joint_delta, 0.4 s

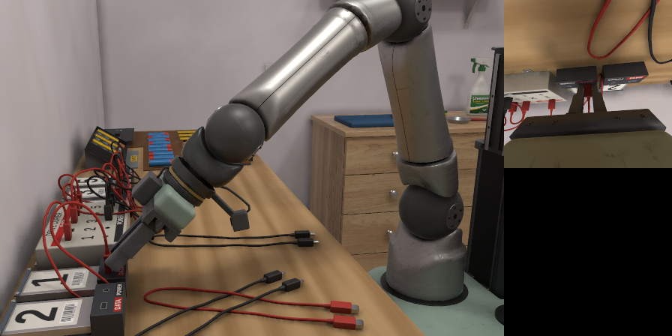R joints -24 15 4 108 -52 24 69, 602 214 51, 70 2 -71, -2 100 0, 15. Torso joints 304. Camera 538 867 335, -17 -95 -25, -98 17 0

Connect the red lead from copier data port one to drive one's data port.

R497498496502491496508515
